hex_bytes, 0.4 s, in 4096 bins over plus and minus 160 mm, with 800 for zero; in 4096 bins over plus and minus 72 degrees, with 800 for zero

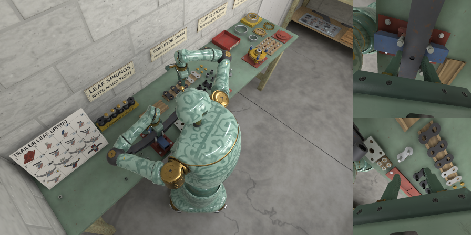R 31 1028 915, 0 100 0, -36 0 93, 55. L -127 1153 610, 0 100 0, -70 0 71, 45. Base. Camera 1268, 0 85 53, 100 0 0

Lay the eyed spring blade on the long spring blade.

80080080080080080080A7FD7FF87D800800800AF8800800800
